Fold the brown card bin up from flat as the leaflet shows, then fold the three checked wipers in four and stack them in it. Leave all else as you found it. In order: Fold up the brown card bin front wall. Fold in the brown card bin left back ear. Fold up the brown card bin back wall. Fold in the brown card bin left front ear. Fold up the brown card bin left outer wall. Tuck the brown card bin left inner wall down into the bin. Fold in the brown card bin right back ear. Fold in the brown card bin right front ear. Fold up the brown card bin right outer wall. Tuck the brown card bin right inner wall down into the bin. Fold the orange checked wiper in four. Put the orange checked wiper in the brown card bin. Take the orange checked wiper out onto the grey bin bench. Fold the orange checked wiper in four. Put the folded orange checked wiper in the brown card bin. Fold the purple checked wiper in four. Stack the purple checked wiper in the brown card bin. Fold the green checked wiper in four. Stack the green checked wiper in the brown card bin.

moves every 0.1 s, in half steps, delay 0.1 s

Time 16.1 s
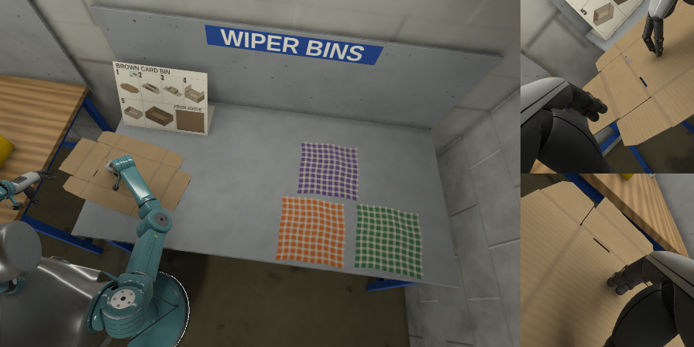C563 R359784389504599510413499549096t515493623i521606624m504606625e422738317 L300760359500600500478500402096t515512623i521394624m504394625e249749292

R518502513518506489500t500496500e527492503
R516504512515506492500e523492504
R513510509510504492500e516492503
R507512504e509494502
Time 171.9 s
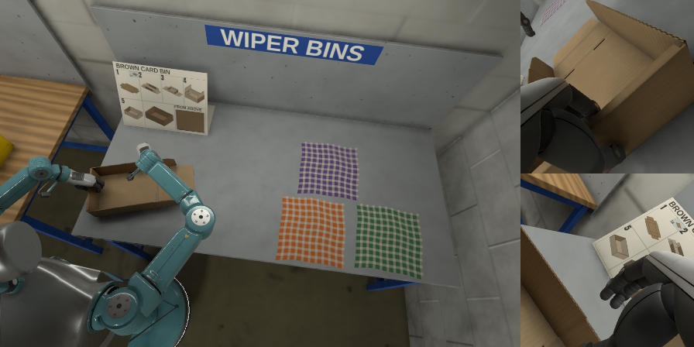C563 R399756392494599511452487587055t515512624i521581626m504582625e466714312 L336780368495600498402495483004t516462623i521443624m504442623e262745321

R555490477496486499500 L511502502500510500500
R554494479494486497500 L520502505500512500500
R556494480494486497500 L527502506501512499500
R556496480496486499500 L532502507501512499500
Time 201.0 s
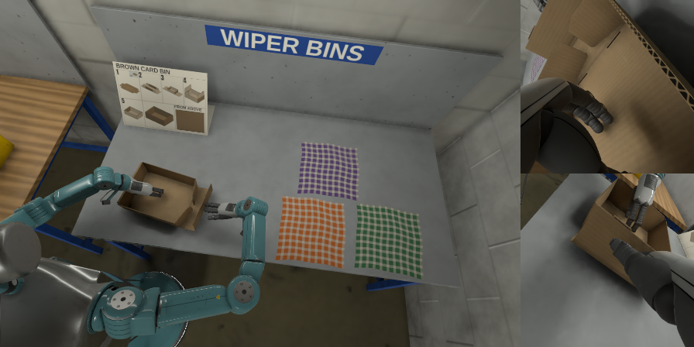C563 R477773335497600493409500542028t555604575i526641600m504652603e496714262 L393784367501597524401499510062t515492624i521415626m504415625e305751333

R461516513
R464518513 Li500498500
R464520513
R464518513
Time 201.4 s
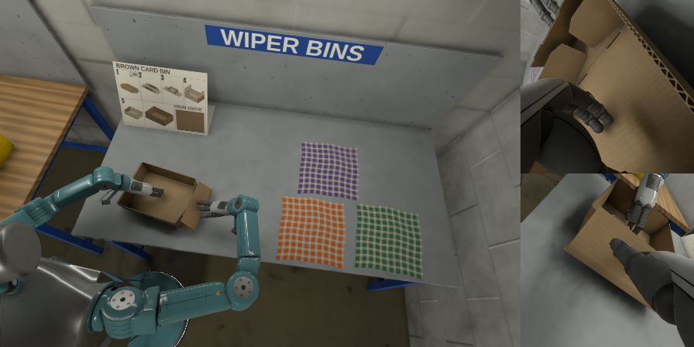C563 R470776338497600493409500542029t555604575i526641600m505655600e495715265 L393784367501597524401499511062t515492624i521415626m504415625e305751333

R462514512
R468508512
R475506510
R482506505m501501500 Li501496500
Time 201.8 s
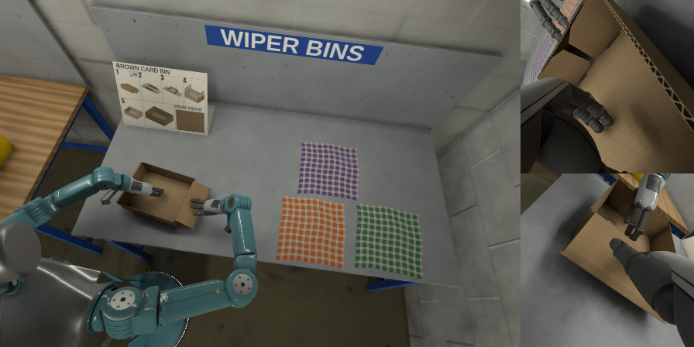C563 R464776340495600494409498542029t555604575i526641600m505655600e495717266 L393784367501597524401498510060t515492624i520418625m504415625e305751333

Rm501501500 Li501494500
Rm501500501 Li502493500
Li502492500
Rm501498502 Li502492500
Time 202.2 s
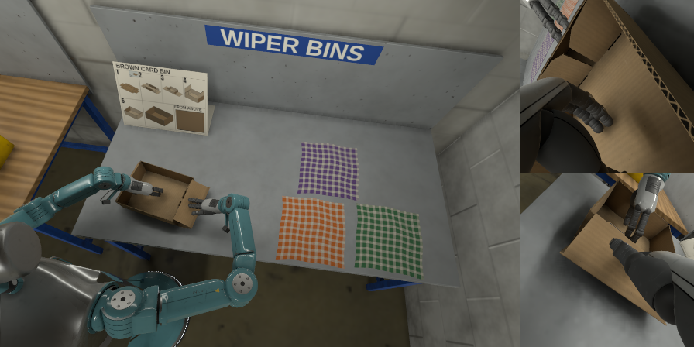C563 R463776340495600494409498542029t555604575i526641600m504655600e495717267 L393784368501597525401498510061t515492624i520416625m504415625e305751333

Rm502498503 L497516500
Rm502498502
Rm502499501 Li502494501
R500506500 L500516500
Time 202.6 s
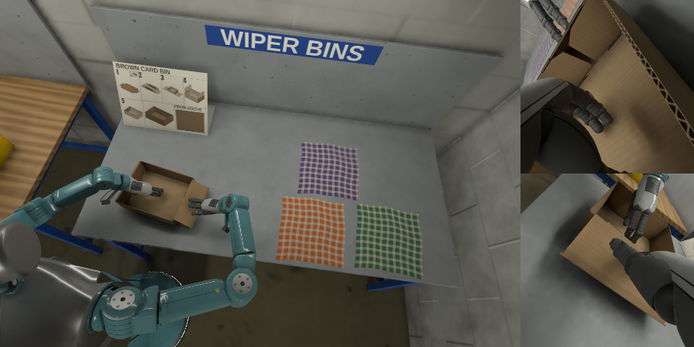C563 R462776340495600494409498542029t555604575i526641600m504654601e495717267 L393784368501597525401499510062t515492624i521415625m504415625e305751333

R508504497m502500500
R519500493497498494500m502499501 Li503493500
R531498490497498494500
R540496488497498494500 L499516499
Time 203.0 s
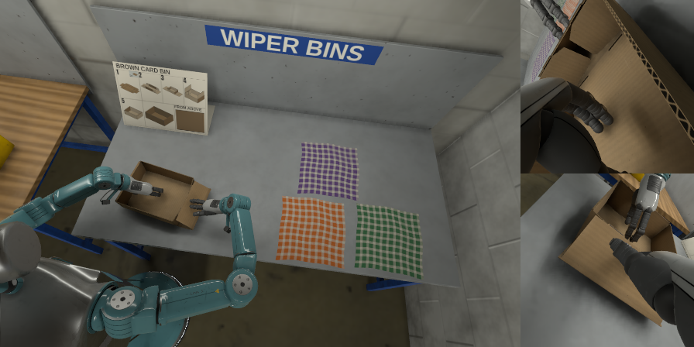C563 R466776339497600493409500542028t555604575i526641600m505654602e495716266 L393784368501597525400499510062t515492624i521415626m504415625e305751333

R547498486
R553502486m501499501
R554508484
R550512486m500499501
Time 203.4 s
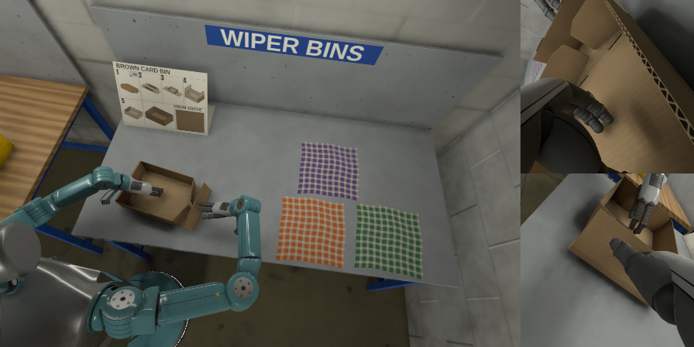C563 R477776335498600493409501541028t555604575i526641600m506653602e496715263 L393784368501597525400499510062t515492624i521415626m504415625e305751333

R540516488
R528522493m499500500
R518534495
R513538498
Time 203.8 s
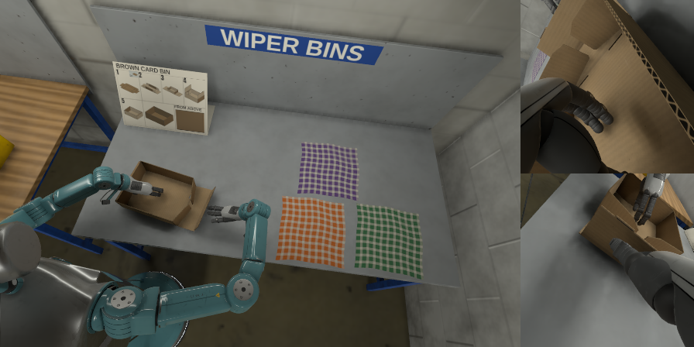C563 R483781333498600493409502541028t555604575i526641600m505653602e496716263 L393784368501597525400499510062t515492624i521415626m504415625e305751333

R508534500e497504506
R504524501
R501512501
hold
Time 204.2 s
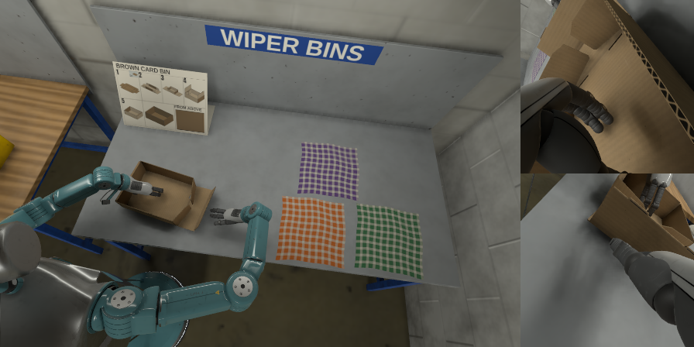C563 R484786333498600492409502541028t555604575i526641600m505653602e495717264 L393784368501597525400499510062t515492624i521415626m504415625e305751333

Li502493499
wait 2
L500518500
L500522500
L500522500
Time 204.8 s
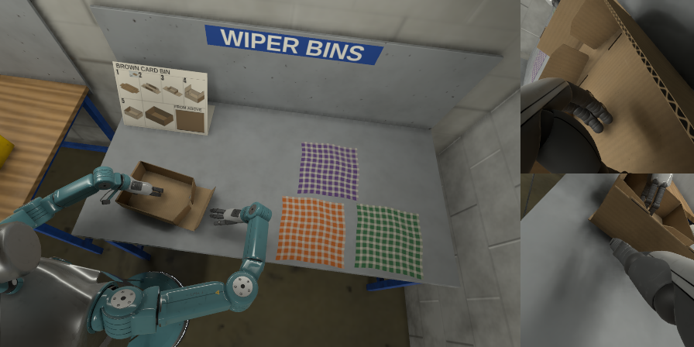C563 R484786333499600492409502541028t555604575i526641600m505653602e495717264 L393785368501597525400499510062t515492624i521415624m504415625e305751333

L499524501i502493501
hold
hold
L499526501i501492501
hold
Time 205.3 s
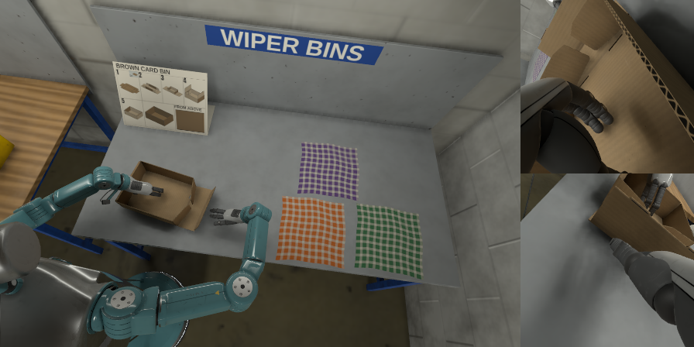C563 R484786333499600492409502541028t555604575i526641600m505653602e495717264 L393784368503597524401500510061t515492624i521416626m504415625e305752333

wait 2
R500506503 Li501490500
R497510503
R494512503500502500500
R494512503 Li502489499
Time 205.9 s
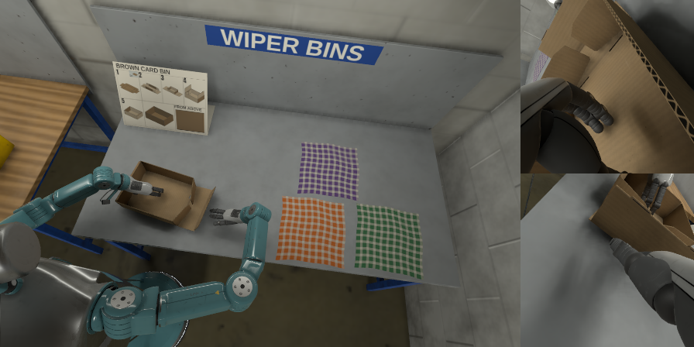C563 R483787333499600493409502542028t555604575i526641600m505653602e495718264 L393784368503597524401500511061t515492624i521416626m504415625e305752333

R494510503
R496510504501500501500
R496510504 Li502489500
R494510503
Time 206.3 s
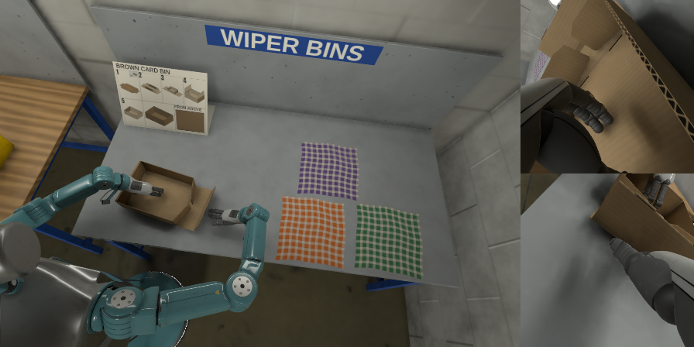C563 R482789333498600493409501542028t555604575i526641600m505653602e495719264 L393785368503597524401500510062t515492624i521415625m504415625e305752333

R492510503
R492510503499502501500 Li502489500
R493508505
R492508506 Li502488500
